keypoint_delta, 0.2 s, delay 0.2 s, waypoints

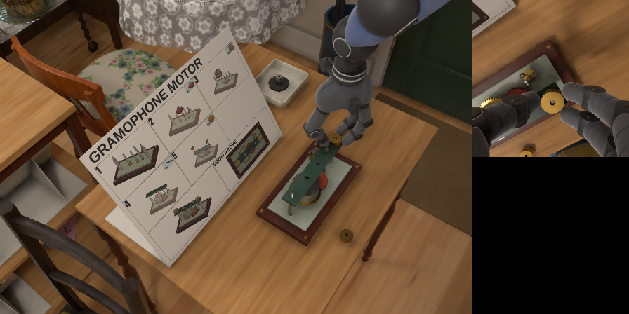R 179 765 599, 0 100 0, 95 0 31, 24, tips 0 -24 177, 15 23 178, -15 22 178. Base. Camera 882, -3 81 58, 100 4 0

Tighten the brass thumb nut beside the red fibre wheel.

R500500500520500507481500494t500513496i500490497m500490498 B500500500
